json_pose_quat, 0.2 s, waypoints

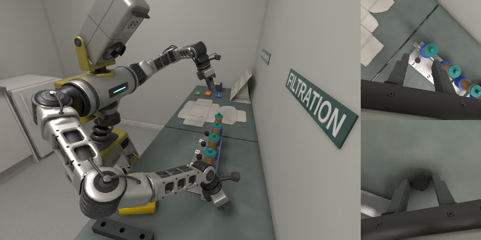R 570 -79 23, 43 26 -87, 51 -86 0, 41. L 426 334 329, 36 21 -91, 50 -86 0, 41. Base. Camera 534 -532 594, -27 84 -46, 95 31 1
{"right": {"position": [0.570, -0.079, 0.023], "rotation": [0.069, -0.931, -0.257, -0.250], "gripper": 0.041}, "left": {"position": [0.426, 0.334, 0.329], "rotation": [0.056, -0.943, -0.254, -0.208], "gripper": 0.041}, "base": [0.000, 0.000, 0.000]}

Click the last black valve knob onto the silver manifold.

{"right": {"position": [0.570, -0.080, 0.023], "gripper": 0.012}}
